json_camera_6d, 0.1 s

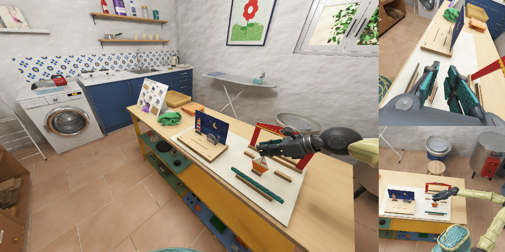R 335 103 578, -52 25 82, 73 -38 58, 22. Base. Camera 574, 0 -84 -54
{"arm": {"position": [0.335, 0.103, 0.578], "rotation": [-0.452, -0.892, -0.014, 0.725, -0.377, 0.576], "gripper": 0.022}, "base": [0.000, 0.000, 0.000]}

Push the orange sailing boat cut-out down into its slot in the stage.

{"arm": {"position": [0.335, 0.108, 0.582], "rotation": [-0.452, -0.892, -0.014, 0.725, -0.377, 0.576], "gripper": 0.022}, "base": [0.000, 0.000, 0.000]}
